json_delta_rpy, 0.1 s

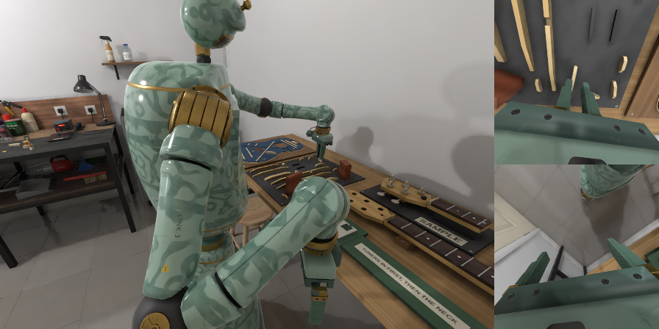R 242 -361 85, -1 1 -100, 18 98 1, 110. L 552 353 53, -1 0 -100, -17 99 0, 18. Base. Camera 101 -662 511, 7 90 -42, 99 -10 -4

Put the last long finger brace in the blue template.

{"left": {"position": {"x": 0.8, "y": -0.9, "z": -3.0}}}
